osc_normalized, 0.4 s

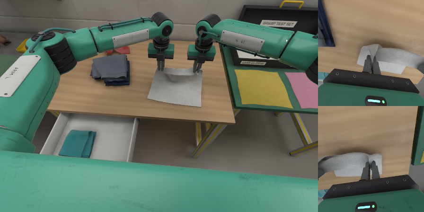R 680 -127 923, -1 0 -100, 1 -100 0, 7. L 681 44 921, 0 0 -100, 0 -100 0, 4. Base. Head 5 57. Camera 127 6 1438, 54 5 -84, 9 -100 0

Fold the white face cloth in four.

[0.107, -0.002, -0.053, 0.000, 0.000, 0.000, 0.86, 0.112, -0.001, -0.049, 0.000, 0.000, 0.000, 1.00, 0.000, 0.000, 0.000, 0.000, 0.000]
